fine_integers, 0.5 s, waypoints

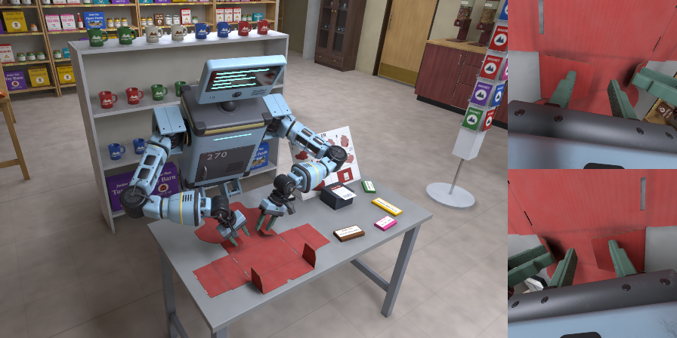R 427 -69 44, -6 45 -89, 12 -88 -45, 50. L 403 43 47, 6 -46 -88, 12 -88 47, 50. Base. Camera 1466 -546 1014, -78 39 -49, 43 90 4
42675,-6917,4433,-26674,-1793,384,5004,40261,4344,4671,26512,1757,476,5040,0,0,0

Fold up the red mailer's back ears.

42852,-8097,6408,-26849,-1800,374,5026,40115,5519,6608,26744,1749,537,5050,1,-8,-1
